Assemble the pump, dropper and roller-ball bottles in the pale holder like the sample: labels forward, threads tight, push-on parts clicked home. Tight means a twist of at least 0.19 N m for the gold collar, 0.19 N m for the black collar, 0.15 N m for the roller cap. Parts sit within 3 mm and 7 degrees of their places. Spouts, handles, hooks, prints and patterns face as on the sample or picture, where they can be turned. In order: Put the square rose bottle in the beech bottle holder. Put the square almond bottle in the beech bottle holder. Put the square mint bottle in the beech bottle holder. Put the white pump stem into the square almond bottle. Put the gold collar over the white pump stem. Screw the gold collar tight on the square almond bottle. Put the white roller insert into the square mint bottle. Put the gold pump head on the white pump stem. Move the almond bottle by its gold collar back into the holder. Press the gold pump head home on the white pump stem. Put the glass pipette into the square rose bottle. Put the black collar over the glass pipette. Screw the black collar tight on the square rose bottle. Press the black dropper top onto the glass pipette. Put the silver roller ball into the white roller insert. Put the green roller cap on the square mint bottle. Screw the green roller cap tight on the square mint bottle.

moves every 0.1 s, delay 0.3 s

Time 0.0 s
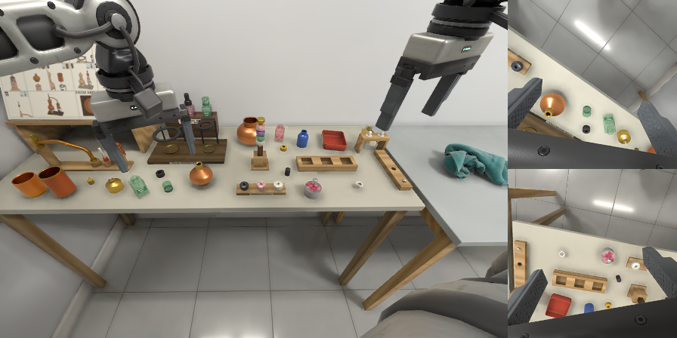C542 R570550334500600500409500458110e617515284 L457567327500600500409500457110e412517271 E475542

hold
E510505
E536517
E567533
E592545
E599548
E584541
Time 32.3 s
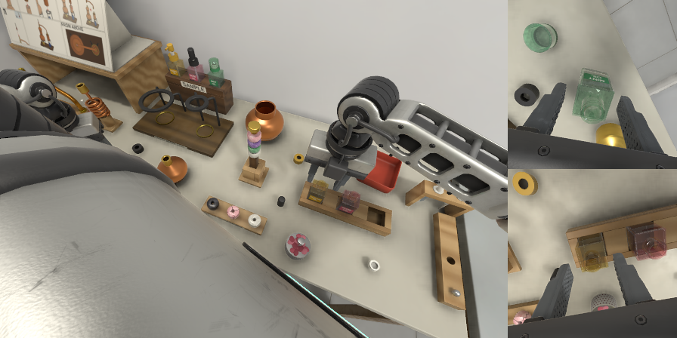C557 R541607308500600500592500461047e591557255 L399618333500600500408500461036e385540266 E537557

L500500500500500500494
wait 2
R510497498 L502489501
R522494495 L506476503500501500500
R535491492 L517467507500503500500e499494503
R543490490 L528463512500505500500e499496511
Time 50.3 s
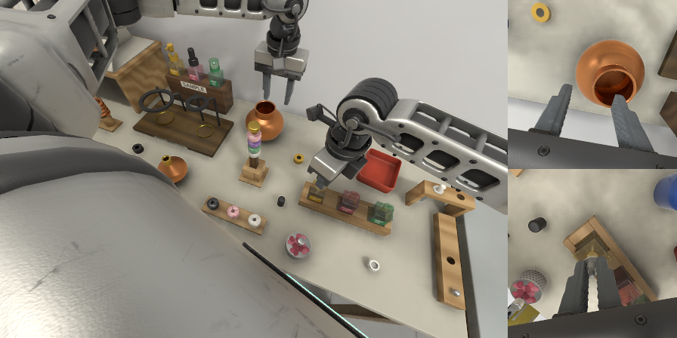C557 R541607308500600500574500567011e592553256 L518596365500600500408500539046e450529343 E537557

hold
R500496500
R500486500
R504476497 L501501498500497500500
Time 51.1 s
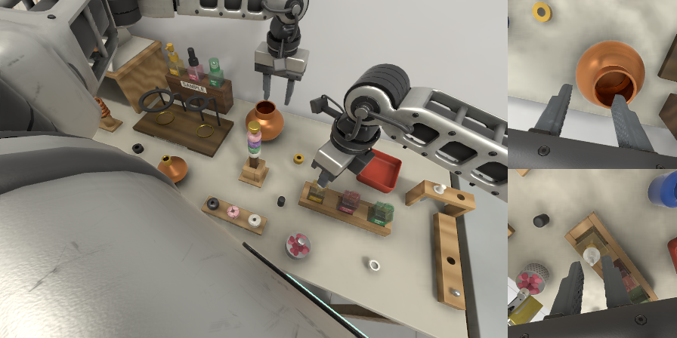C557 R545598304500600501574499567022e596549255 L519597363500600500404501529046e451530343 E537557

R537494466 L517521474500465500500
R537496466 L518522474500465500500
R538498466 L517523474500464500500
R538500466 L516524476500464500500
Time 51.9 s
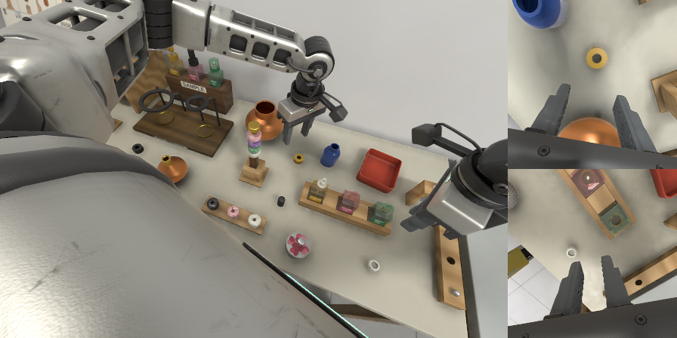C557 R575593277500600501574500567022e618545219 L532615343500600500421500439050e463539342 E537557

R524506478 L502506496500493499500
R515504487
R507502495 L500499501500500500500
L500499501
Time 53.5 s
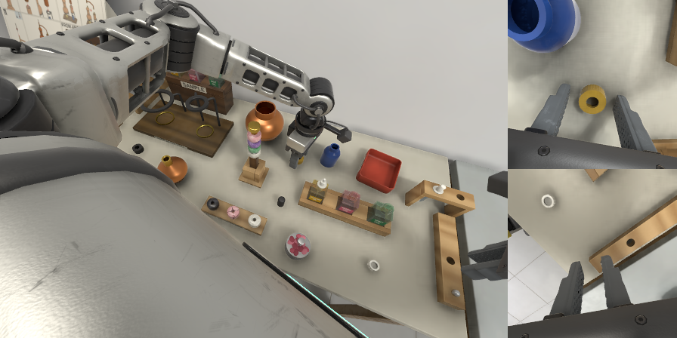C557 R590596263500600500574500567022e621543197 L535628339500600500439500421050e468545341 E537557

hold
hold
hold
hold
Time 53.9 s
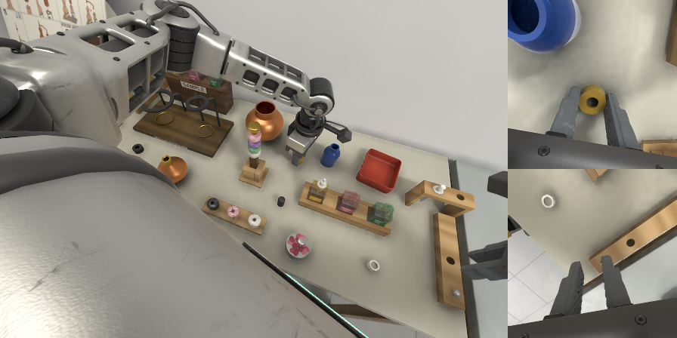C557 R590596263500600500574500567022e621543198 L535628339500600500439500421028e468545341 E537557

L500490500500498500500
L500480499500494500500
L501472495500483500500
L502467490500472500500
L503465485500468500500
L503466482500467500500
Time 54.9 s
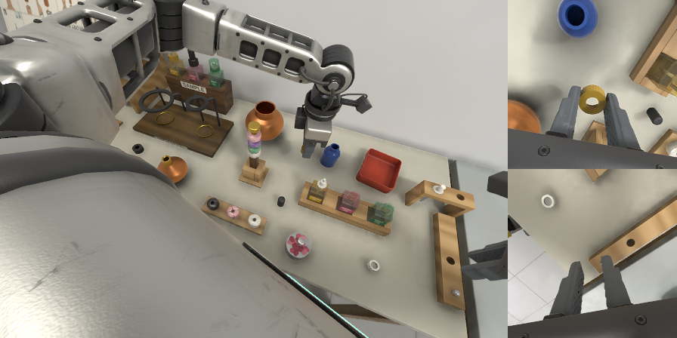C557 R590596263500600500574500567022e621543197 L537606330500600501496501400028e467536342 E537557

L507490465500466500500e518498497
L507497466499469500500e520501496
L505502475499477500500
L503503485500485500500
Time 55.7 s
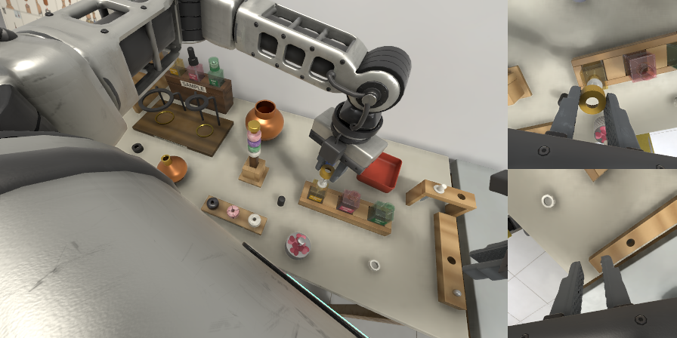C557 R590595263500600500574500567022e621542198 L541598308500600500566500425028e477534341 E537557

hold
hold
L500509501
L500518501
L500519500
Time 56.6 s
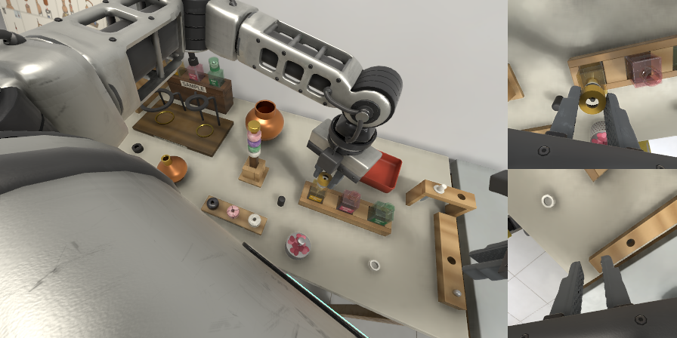C557 R590595263500600500574500567022e621542198 L541606308500600500567500426028e478538340 E537557

L500500500500503500500
L500500500500519500500
L500501500500537500500
L501501500500546500500
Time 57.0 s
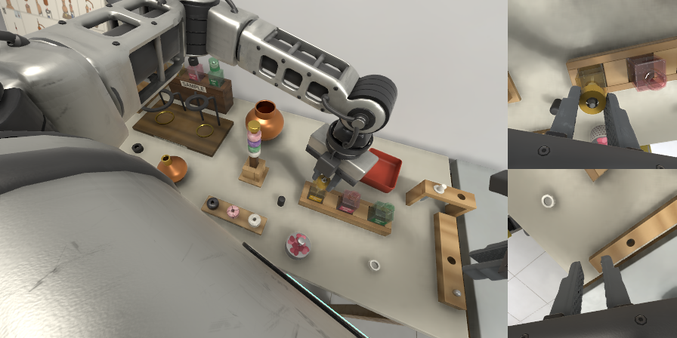C557 R590595263500600500574500567022e621542198 L541606308500600500566500425028e478538340 E537557

L501501500500547500500
L500501500500547500500
L499501500500548501500
L500501500500548501500
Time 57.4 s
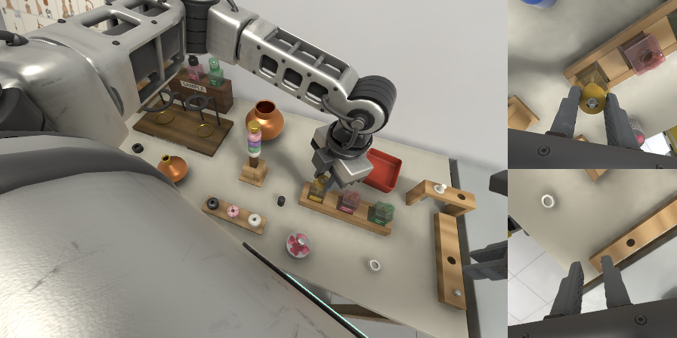C557 R590595263500600500574500567022e621542198 L541607308500600500518500402028e478537340 E537557

L500502500500547500500
L500502499500547500500
L500501500500547500500
L500501500500548500500
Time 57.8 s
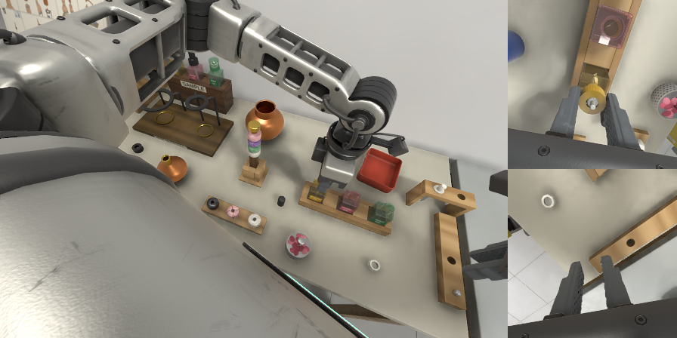C557 R590595263500600500574500567022e621542198 L541607308500600500449500414028e479536340 E537557

L500502500500548500500
L500502500500547500500
L500502500500547500500
L499502500500547500500
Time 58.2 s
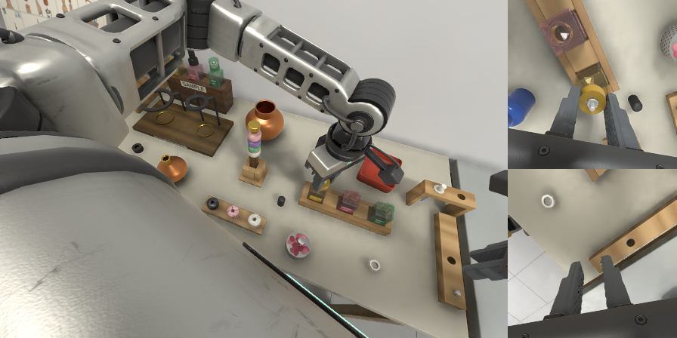C557 R590595263500600500574500567022e621542198 L541608308500600500405500468028e479535340 E537557

L500502500500548500500
L500503500500548501500
L500503500500547501500
L499502500500547500500
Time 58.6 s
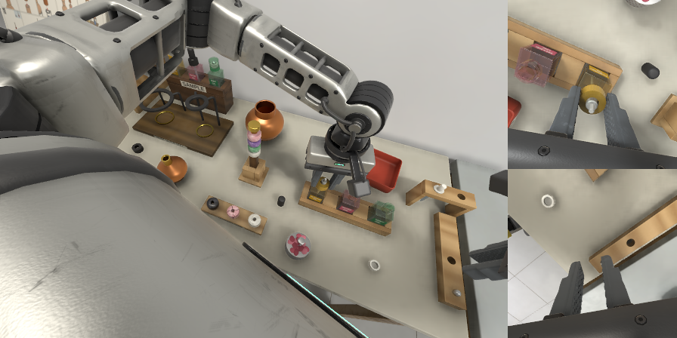C557 R590595263500600500574500567022e621542198 L541609308500600500411500546028e479534340 E537557

L499502501500548500500
L499502501500548500500
L499502500501547500500
L499502500501544500500
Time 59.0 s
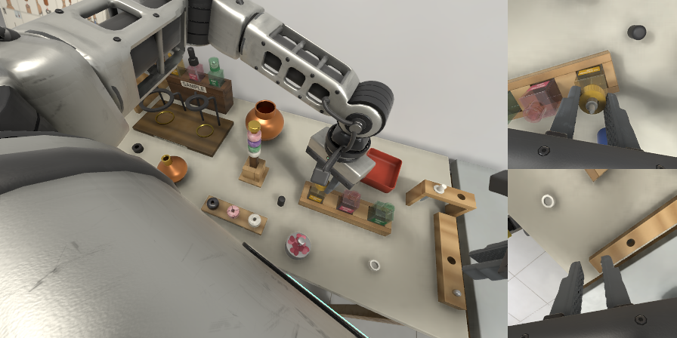C557 R590595263500600500574500567022e621542198 L541609308500600500455500589028e480533340 E537557

L500502501500528501500
L500502501500510501500
hold
hold
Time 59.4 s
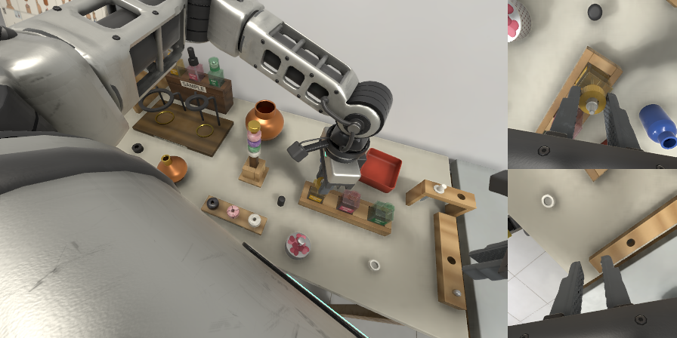C557 R590595263500600500574500567022e621542198 L541609308500600500519500598028e480532340 E537557

L499501501500499500511
L499500501500496500500
L500499500500477500500
L500499499500458500500
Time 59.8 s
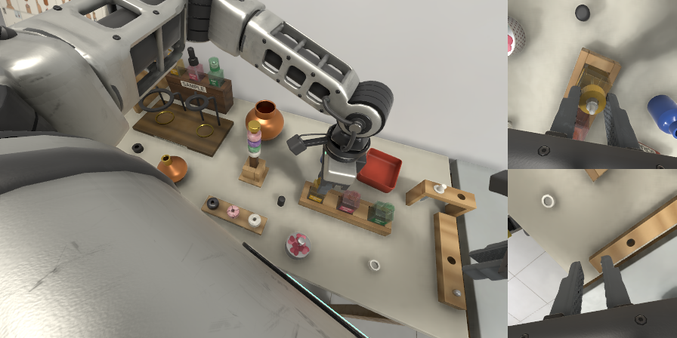C557 R590595263500600500574500567022e621542198 L541609308500600500523500597028e480532340 E537557

L500500500500449500500
L500500500500447500500e500500500
L500500500500447500500
L500500500500447500500
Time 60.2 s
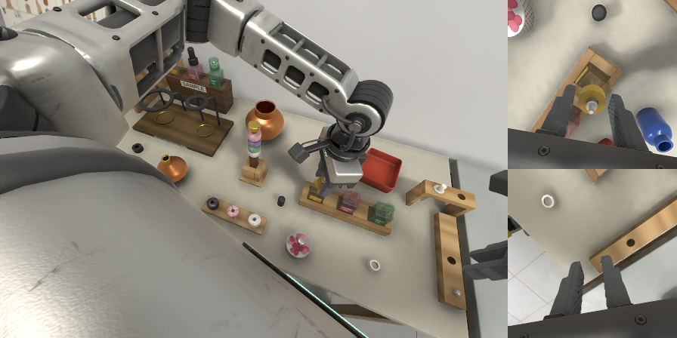C557 R590595263500600500574500567022e621542198 L541609308500600500471500596039e479534340 E537557

L500500500500446500500
L501500500500447500500
L500500500500447500500
L500500500500447500500
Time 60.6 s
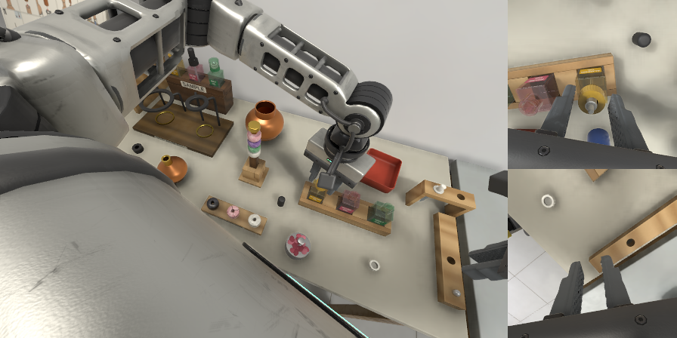C557 R590596263500600500574500567022e621542197 L541609308500600500411500546039e479535340 E537557

L500500500500447500500
L500500500500447500500
L500500500500447500500e499502500
L501500500500447499500
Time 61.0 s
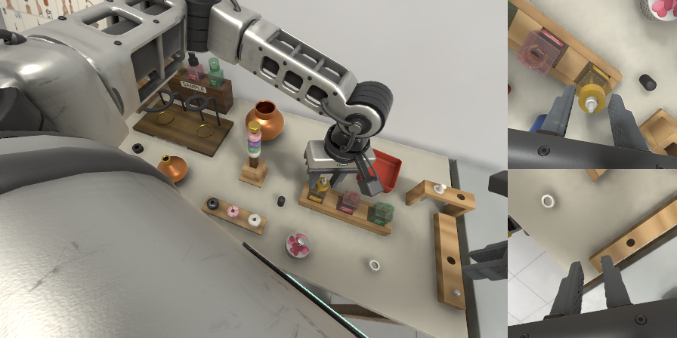C557 R590596263500600500574500567022e621542197 L541609308500600500402500478039e479538340 E537557

L500500500500447500500
L500500500500447500500
L500500500500447500500
L500500500500447500500
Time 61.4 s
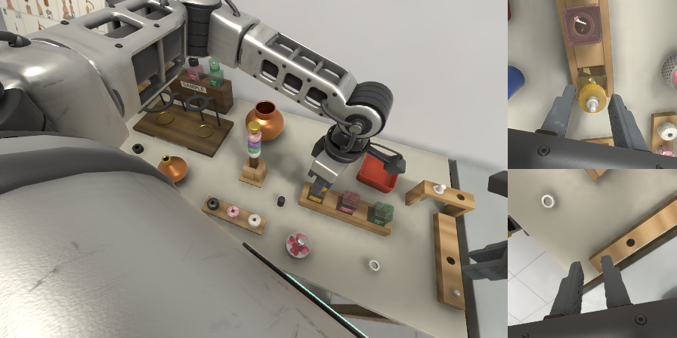C557 R590596263500600500574500567022e621543197 L541609308500600500456500410039e478540340 E537557

L500501500500447500500
L500500501500446500500e498504500
L500500500500446500500
L500500500500447500500
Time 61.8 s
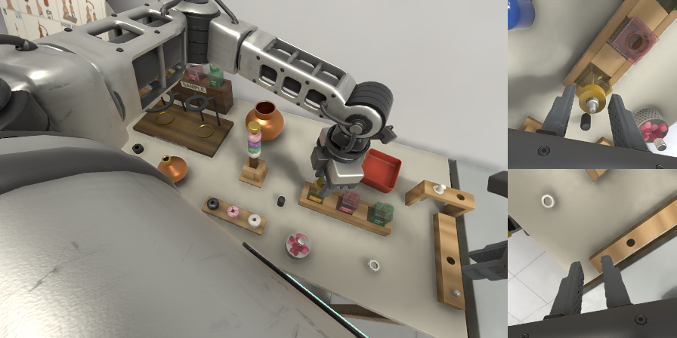C557 R590596263500600500574500567022e621543197 L541609308500600500524500403039e478543340 E537557

L500500500500447500500
L500500500500447500500
L500500500500447500500
L499500500500447500500
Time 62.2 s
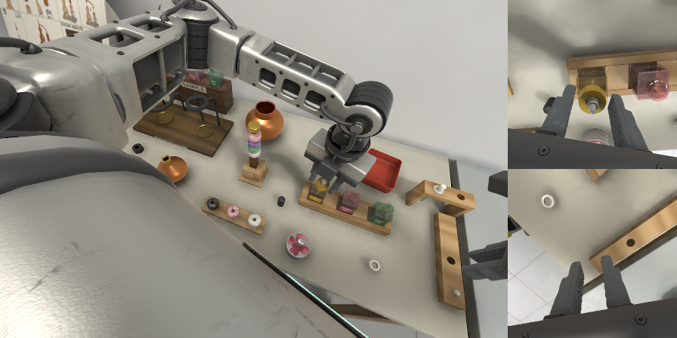C557 R590596263500600500574500567022e621542198 L541609308500600500587500450039e477545339 E537557

L500500500500447500500e499505499
L500500500500451500500
L500500500500469500500
hold
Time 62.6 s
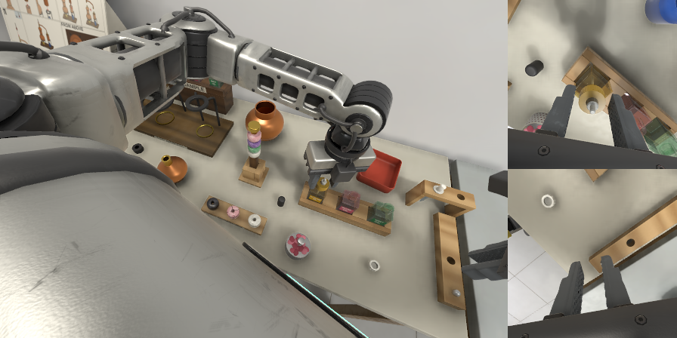C557 R590596263500600500574500567022e621542197 L541609308500600500596500527039e476549339 E537557

L500500500
L500500500500500500484
hold
hold
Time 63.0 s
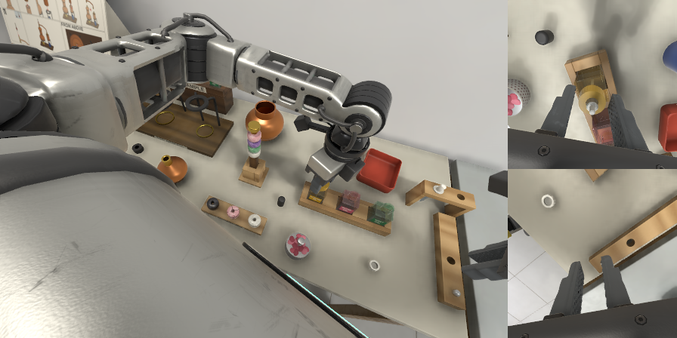C557 R590596263500600500574500567022e621543197 L541609308500600500580500561039e476550338 E537557

hold
L500500500500504500500
L500500500500522500500
L500500500500542500500
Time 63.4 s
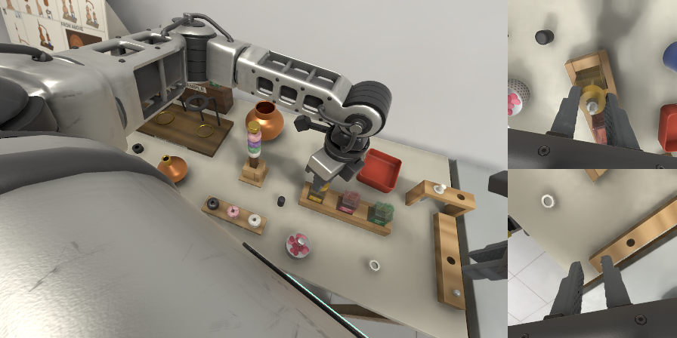C557 R590596263500600500574500567022e621543197 L541609308500600500580500561028e476550338 E537557

L500500500500551500500
L500500500500553500500
L500500500500553500500
L500500500501553500500e504490501
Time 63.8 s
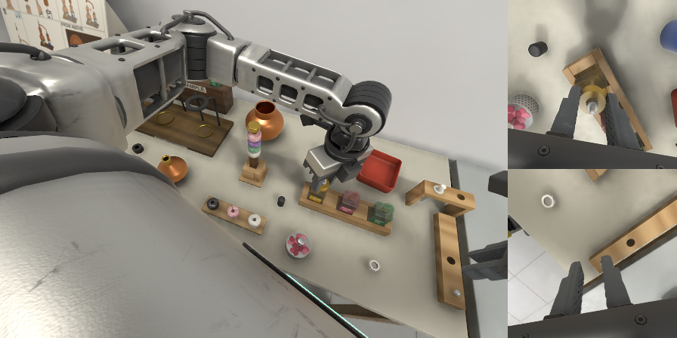C557 R590596263500600500574500567022e621543197 L541609308500600500597500523028e476548339 E537557

L500500500501553500500
L500500500500554500500
L500500500500554501500
L500500500500553500500
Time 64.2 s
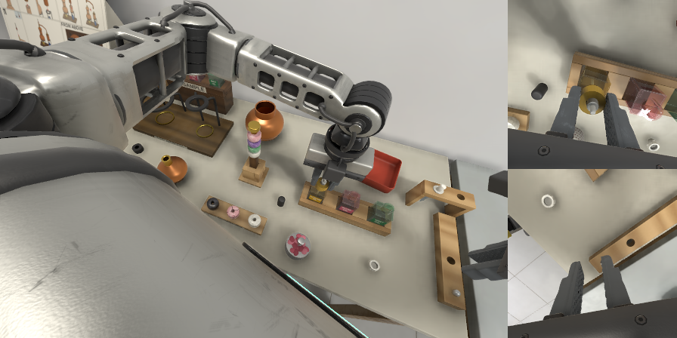C557 R590596263500600500574500567022e621543198 L541609308500600500579500438028e477544339 E537557

L499500500500553500500
L499500500500553500500
L499501500501553500500e504491500
L500501500501553500500
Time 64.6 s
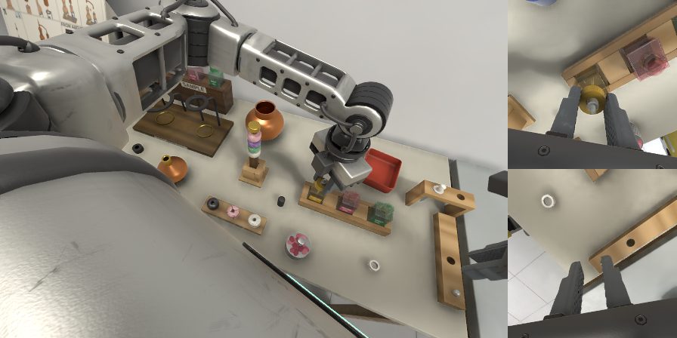C557 R590596263500600500574500567022e621543198 L541609308500600500520500402028e477542340 E537557

L500500500500553501500
L500500501500553501500
L499500500500553500500
L499500500501553500500
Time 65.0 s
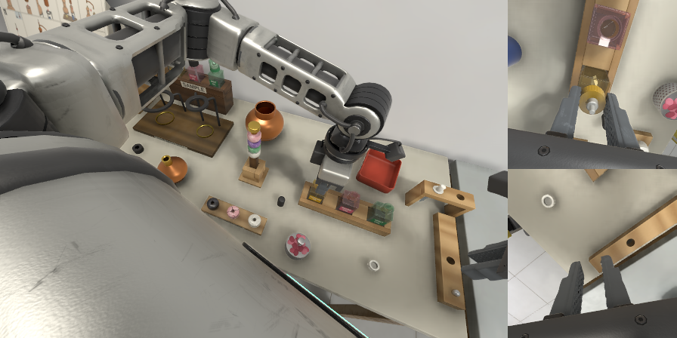C557 R590596263500600500574500567022e621543198 L541609308500600500436500423028e479539340 E537557

L500500500501554500500
L500500500500554500500
L500500501500553500500
L500500501500553500500
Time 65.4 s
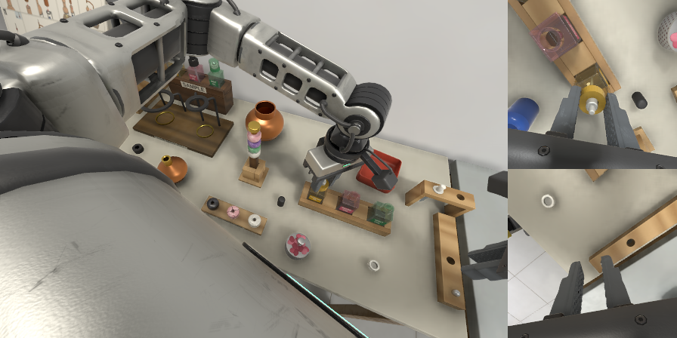C557 R590596263500600500574500567022e621543198 L541609307500600500402500482028e479537340 E537557

L500500501501553500500e502494500
L500501501501553500500
L500500501501553500500
L500500500500553500500
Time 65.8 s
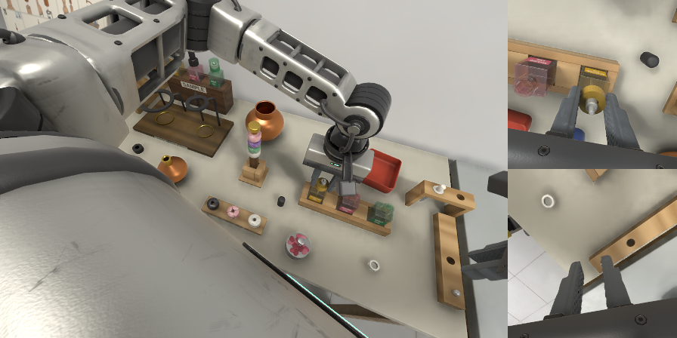C557 R590596263500600500574500567022e621543198 L541610307500600500425500566028e479535340 E537557

L500500500500553500500
L500500500500550500500e504492499
L500500500500531500500
L500500500500511500500
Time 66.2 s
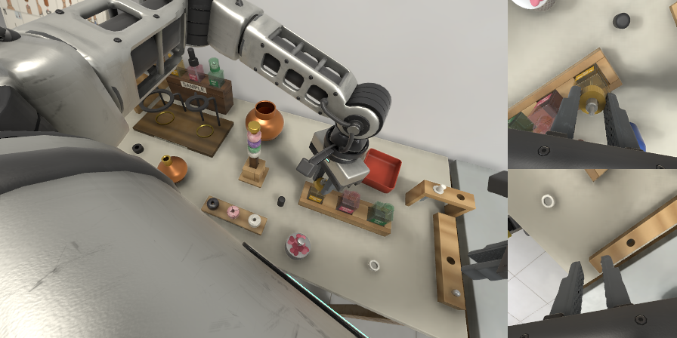C557 R590596263500600500574500567022e621543197 L541610308500600500494500600028e480534340 E537557

hold
hold
L500500500500500500511
hold
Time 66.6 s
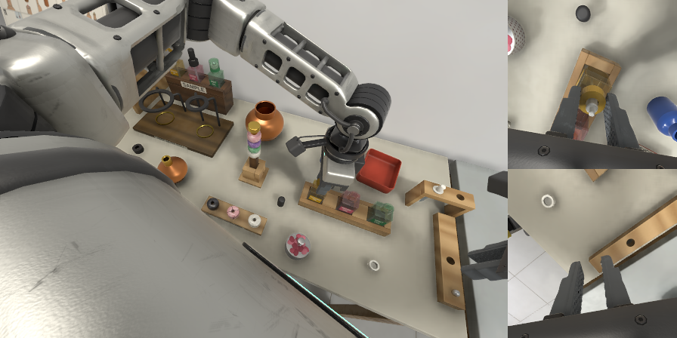C557 R590596263500600500574500567022e621543197 L541610308500600500522500598028e480532340 E537557

hold
hold
L500500500500496500500
L500500500500478500500
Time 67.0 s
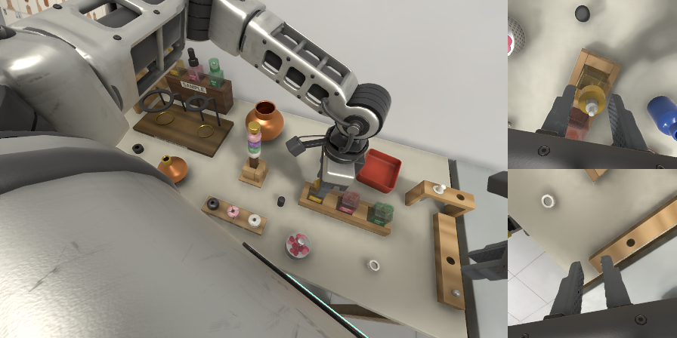C557 R590596263500600500574500567022e621543197 L541610308500600500522500598039e480532340 E537557

L500500500500460500500
L500500500500451500500
L500500500500449500500
L500500500500448500500
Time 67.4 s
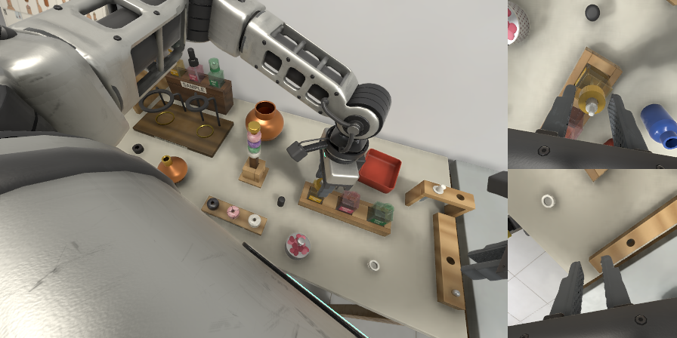C557 R590596263500600500574500567022e621543197 L541610308500600500482500598039e480533340 E537557

L500500500500448500500
L500501500500449500500
L500501500500449500500
L500500500500449500500
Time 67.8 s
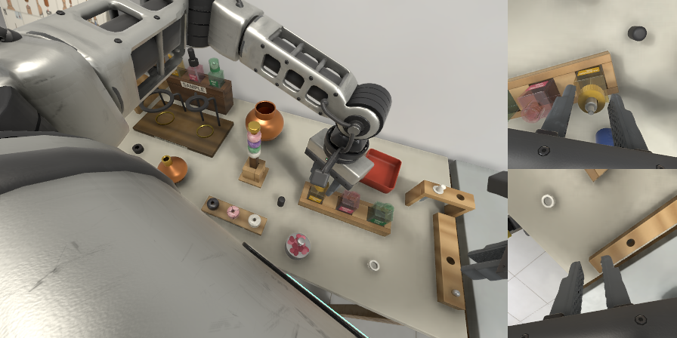C557 R590596263500600500574500567022e621543197 L541610308500600500418500557039e480535340 E537557

L500500500500449500500e500501500
L501500500500448500500
L501499499500448500500
L500500499500449500500
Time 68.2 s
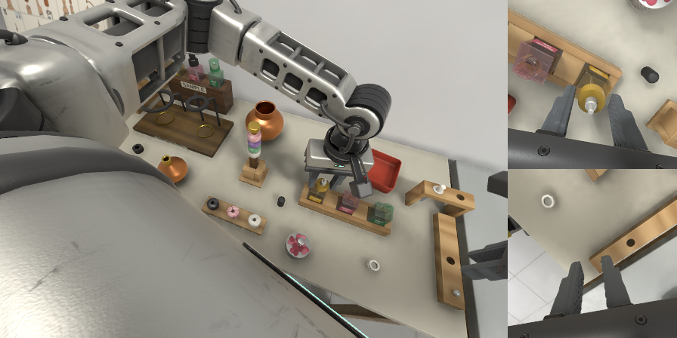C557 R590596263500600500574500567022e621543197 L541610308500600500400500494039e479537340 E537557

L500500500500449500500
L500500501500449500500
L500500500500449499500
L500501500500448500500
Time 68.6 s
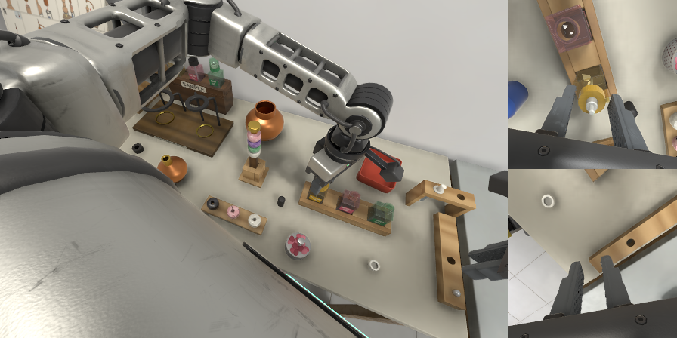C557 R590596263500600500574500567022e621542197 L541609308500600500440500420039e479539340 E537557

L500500500500448500500
L500500500500449500500
L500500500500452500500e498503500
L500500500500470500500
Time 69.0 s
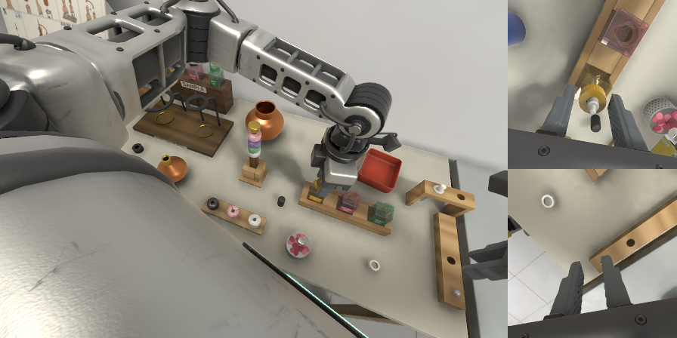C557 R590596263500600500574500567022e621542197 L541610308500600500504500400039e478542340 E537557

hold
hold
L500500500500500500484
hold
